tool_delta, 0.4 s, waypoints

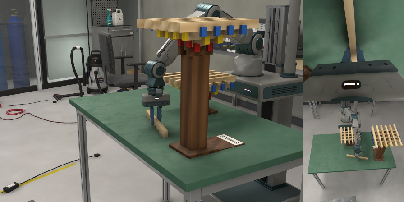R 13 494 1504, 0 100 -1, -97 0 -25, 17. Base. Camera 1293, 0 26 97, 100 1 0

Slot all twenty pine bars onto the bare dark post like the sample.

R508522448500500510483 B500500500
